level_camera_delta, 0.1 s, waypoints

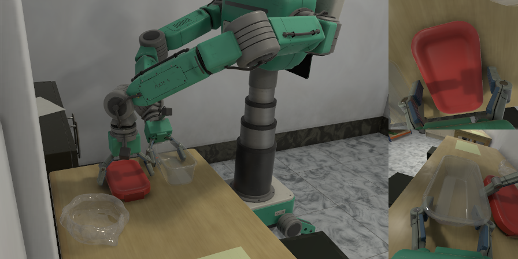R -59 525 967, 34 50 -80, -92 0 -39, 78. L -165 531 868, 0 100 0, -92 0 -39, 116. Base. Camera 543, 1 40 92, 100 -3 0

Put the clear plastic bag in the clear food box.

R500500500501499501491 L499471489501500500500 B500501500
